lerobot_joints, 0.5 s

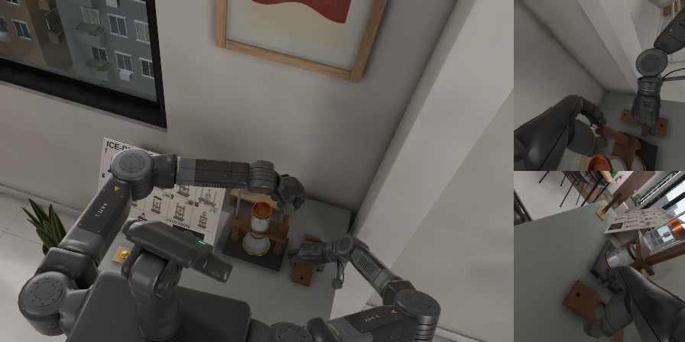R joints 67 58 -98 83 122 -38 -88, 453 -283 788, 17 -2 -99, 10 100 0, 72, tips 15 3 125, 24 90 125, 6 90 125, -10 40 66, -21 39 60. L joints 92 -1 -94 75 69 -54 39, 497 -186 1012, 2 -2 -100, -69 72 -3, 16, tips 15 -30 124, 24 -61 126, 6 -61 126, -10 -43 55, -22 -42 51. Torso joints 338. Base. Camera -253 -151 2037, 64 6 -76, 20 -98 9
{"right_j1.pos": 66.5, "right_j2.pos": 58.1, "right_j3.pos": -98.2, "right_j4.pos": 83.0, "right_j5.pos": 122.0, "right_j6.pos": -38.5, "right_j7.pos": -88.2, "right_grip.pos": 75, "right_thumb_x.pos": 14.7, "right_thumb_y.pos": 3.4, "right_thumb_z.pos": 124.5, "right_index_x.pos": 24.2, "right_index_y.pos": 90.1, "right_index_z.pos": 125.2, "right_middle_x.pos": 5.9, "right_middle_y.pos": 90.2, "right_middle_z.pos": 125.1, "right_ring_x.pos": -10.0, "right_ring_y.pos": 40.1, "right_ring_z.pos": 66.1, "right_little_x.pos": -21.0, "right_little_y.pos": 39.3, "right_little_z.pos": 59.7, "left_j1.pos": 91.8, "left_j2.pos": -1.5, "left_j3.pos": -93.9, "left_j4.pos": 75.5, "left_j5.pos": 68.5, "left_j6.pos": -54.3, "left_j7.pos": 39.1, "left_grip.pos": 17, "left_thumb_x.pos": 15.0, "left_thumb_y.pos": -30.1, "left_thumb_z.pos": 124.5, "left_index_x.pos": 23.9, "left_index_y.pos": -61.2, "left_index_z.pos": 125.7, "left_middle_x.pos": 6.1, "left_middle_y.pos": -61.1, "left_middle_z.pos": 125.8, "left_ring_x.pos": -10.1, "left_ring_y.pos": -43.3, "left_ring_z.pos": 55.5, "left_little_x.pos": -22.0, "left_little_y.pos": -41.9, "left_little_z.pos": 51.0, "t1.pos": 337.7, "forward.pos": 0.0, "left.pos": 0.0, "turn_left.pos": 0.0}

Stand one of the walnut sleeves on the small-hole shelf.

{"right_j1.pos": 66.5, "right_j2.pos": 58.1, "right_j3.pos": -98.2, "right_j4.pos": 83.0, "right_j5.pos": 122.1, "right_j6.pos": -38.5, "right_j7.pos": -88.2, "right_grip.pos": 75, "right_thumb_x.pos": 14.8, "right_thumb_y.pos": 2.6, "right_thumb_z.pos": 124.5, "right_index_x.pos": 24.2, "right_index_y.pos": 90.3, "right_index_z.pos": 125.2, "right_middle_x.pos": 5.9, "right_middle_y.pos": 90.3, "right_middle_z.pos": 125.1, "right_ring_x.pos": -10.0, "right_ring_y.pos": 40.0, "right_ring_z.pos": 66.1, "right_little_x.pos": -20.7, "right_little_y.pos": 39.4, "right_little_z.pos": 59.8, "left_j1.pos": 91.8, "left_j2.pos": -1.5, "left_j3.pos": -94.0, "left_j4.pos": 75.5, "left_j5.pos": 68.5, "left_j6.pos": -54.2, "left_j7.pos": 39.1, "left_grip.pos": 25, "left_thumb_x.pos": 15.0, "left_thumb_y.pos": -27.2, "left_thumb_z.pos": 124.4, "left_index_x.pos": 24.1, "left_index_y.pos": -65.5, "left_index_z.pos": 125.7, "left_middle_x.pos": 6.1, "left_middle_y.pos": -66.5, "left_middle_z.pos": 125.7, "left_ring_x.pos": -10.2, "left_ring_y.pos": -43.0, "left_ring_z.pos": 56.3, "left_little_x.pos": -21.8, "left_little_y.pos": -42.0, "left_little_z.pos": 52.0, "t1.pos": 337.6, "forward.pos": 0.1, "left.pos": 0.2, "turn_left.pos": 0.0}
